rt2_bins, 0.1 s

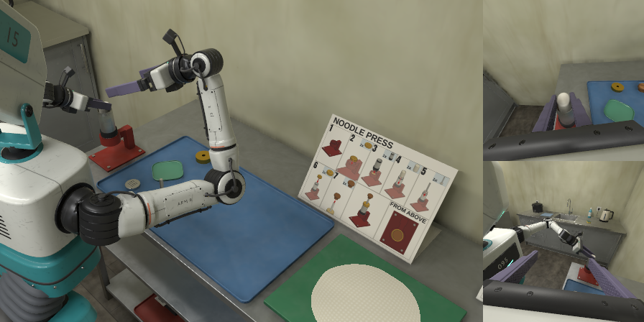R 387 -60 1282, -7 91 -40, 100 3 -9, 128. L 579 256 1028, 82 -5 -57, -7 -100 0, 33. Base. Camera -464 -866 1880, 70 39 -60, 48 -88 0

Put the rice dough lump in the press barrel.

0 128 128 128 128 128 128 0 128 128 128 128 128 128 142 128 128 128
